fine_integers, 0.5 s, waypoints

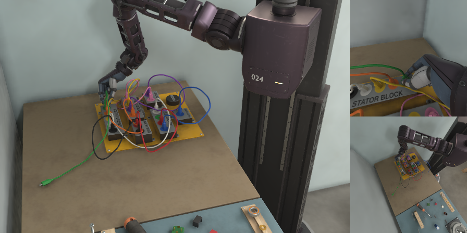R 166 -546 49, 60 27 -76, 25 -96 -14, 1, tips 13 29 104, 14 48 106, 6 38 53, -9 36 47, -18 35 43. Base. Camera 1184 294 829, -73 -41 -55, -48 88 -1
16640,-54612,4930,-27413,-2803,-9741,114,1264,2918,10439,1426,4788,10566,574,3796,5272,-886,3602,4672,-1836,3498,4272,0,0,0

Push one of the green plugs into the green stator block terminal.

16656,-54709,4603,-27588,-2183,-9930,0,1537,5429,9332,1827,2209,9271,573,3779,5323,-904,3623,4639,-1802,3496,4274,3,4,2
